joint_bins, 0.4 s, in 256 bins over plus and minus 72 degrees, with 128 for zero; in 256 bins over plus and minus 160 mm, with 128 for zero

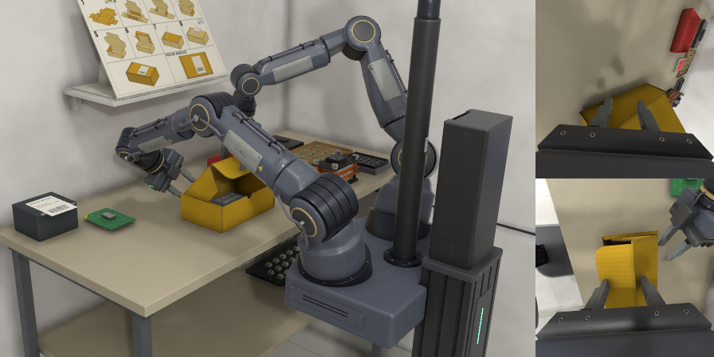R joints -17 38 25 90 -42 66 -33, 476 8 1033, 17 0 -98, 98 1 17, 56. L joints -10 68 -24 48 47 82 -17, 620 42 929, -16 -70 -69, 2 -71 71, 44. Torso joints 530. Base. Camera -617 1252 1604, 58 -74 -35, -78 -62 2

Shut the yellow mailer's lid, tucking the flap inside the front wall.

129 129 127 127 127 126 127 135 124 126 130 140 129 119 124 102 128 128 128 128
